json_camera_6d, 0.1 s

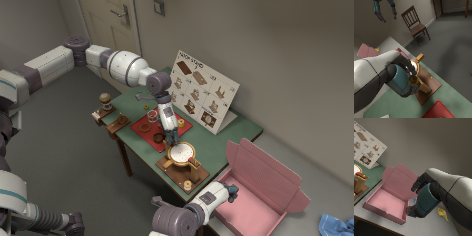R 133 277 872, 33 50 80, 69 -71 16, 56, tips 21 20 153, 30 96 155, 6 96 154. L -39 84 1235, 1 66 75, -46 -67 59, 32, tips 21 -32 153, 34 -84 154, 8 -84 154. Base. Camera 1164, -3 -66 -75
{"right": {"position": [0.133, 0.277, 0.872], "rotation": [-0.643, -0.497, 0.582, 0.689, -0.707, 0.158], "gripper": 0.056, "thumb": [0.021, 0.020, 0.153], "index": [0.030, 0.096, 0.155], "middle": [0.006, 0.096, 0.154]}, "left": {"position": [-0.039, 0.084, 1.235], "rotation": [-0.888, 0.350, -0.297, -0.459, -0.667, 0.587], "gripper": 0.032, "thumb": [0.021, -0.032, 0.153], "index": [0.034, -0.084, 0.154], "middle": [0.008, -0.084, 0.154]}, "base": [0.000, 0.000, 0.000]}

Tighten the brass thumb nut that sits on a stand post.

{"right": {"position": [0.134, 0.277, 0.872], "rotation": [-0.643, -0.496, 0.583, 0.690, -0.707, 0.159], "gripper": 0.055, "thumb": [0.022, 0.020, 0.153], "index": [0.030, 0.096, 0.155], "middle": [0.006, 0.096, 0.154]}, "left": {"position": [-0.040, 0.085, 1.235], "rotation": [-0.684, 0.551, -0.478, -0.729, -0.503, 0.464], "gripper": 0.033, "thumb": [0.021, -0.032, 0.153], "index": [0.034, -0.085, 0.154], "middle": [0.009, -0.085, 0.154]}, "base": [0.000, 0.000, 0.000]}
